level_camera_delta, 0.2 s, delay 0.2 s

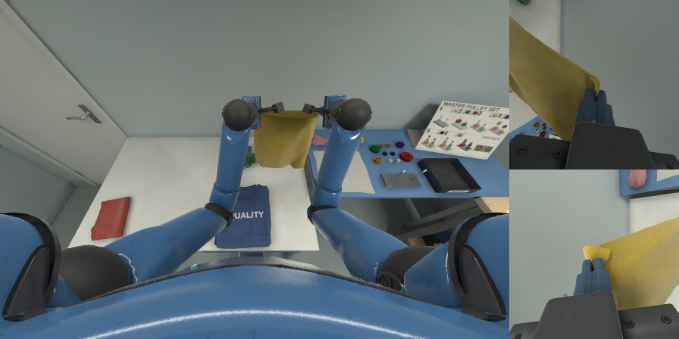R 252 403 513, 7 58 81, 6 81 -59, 3. L 14 403 509, 23 57 79, -1 -81 59, 4. Base. Head 0 57. Camera 1757, 0 84 54, 100 0 0

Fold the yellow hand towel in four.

R492479495507503506497 L490478498507501501497 B500500500 E501500
